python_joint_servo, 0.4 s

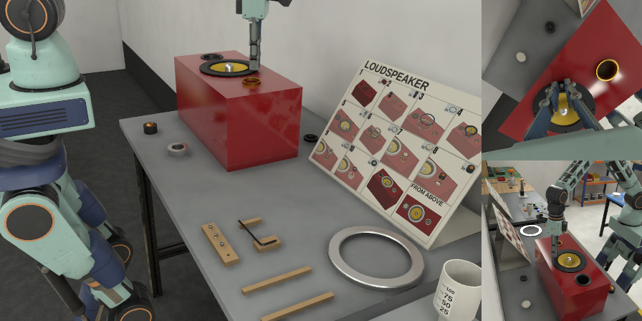R joints 15 40 34 90 -25 57 -118, 564 81 227, 0 0 -100, -57 -82 0, 16. Torso joints 396. Base. Camera 16 -979 549, 38 80 -47, 90 -43 0
arm.servo_j([0.254, 0.693, 0.587, 1.578, -0.437, 1.003, -2.065])
arm.gripper.move(0.016)
torso.move(0.396)
base.move(0.000, 0.000, 0.000)

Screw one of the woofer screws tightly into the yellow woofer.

arm.servo_j([0.309, 0.722, 0.675, 1.572, -0.506, 1.031, -2.425])
arm.gripper.move(0.000)
